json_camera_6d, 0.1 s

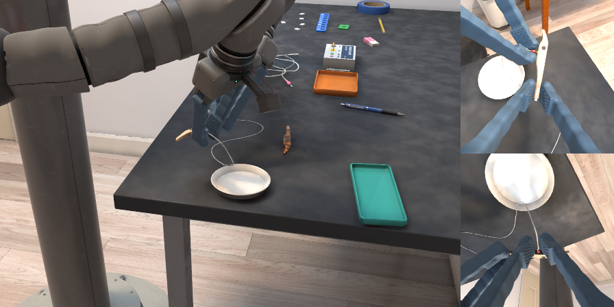R -40 -34 894, -25 64 73, -65 44 -61, 10. L -17 -57 955, -36 92 -17, -73 -16 66, 6. Camera 487, 0 -88 -48
{"right": {"position": [-0.040, -0.034, 0.894], "rotation": [0.714, 0.630, -0.304, -0.653, 0.444, -0.613], "gripper": 0.010}, "left": {"position": [-0.017, -0.057, 0.955], "rotation": [-0.577, -0.363, -0.731, -0.733, -0.163, 0.660], "gripper": 0.006}}

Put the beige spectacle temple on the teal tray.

{"right": {"position": [-0.038, -0.033, 0.893], "rotation": [0.714, 0.630, -0.305, -0.654, 0.444, -0.613], "gripper": 0.010}, "left": {"position": [-0.017, -0.057, 0.956], "rotation": [-0.577, -0.364, -0.731, -0.733, -0.163, 0.660], "gripper": 0.000}}
